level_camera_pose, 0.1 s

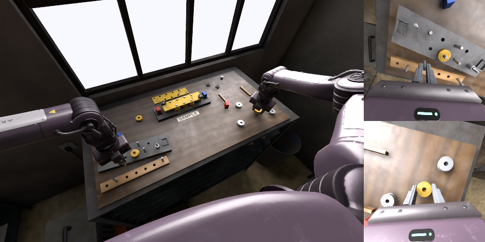R 435 621 562, 24 94 25, 72 0 -70, 37. L -245 566 236, 0 100 0, 79 0 61, 8. Base. Camera 661, 0 79 61, 100 0 0
R609655391524594525572500430037 L439642309500600500579500561008 B500500500

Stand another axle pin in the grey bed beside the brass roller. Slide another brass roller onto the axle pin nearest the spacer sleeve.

R609655391524594525572500430028 L436642317500600500578500562000
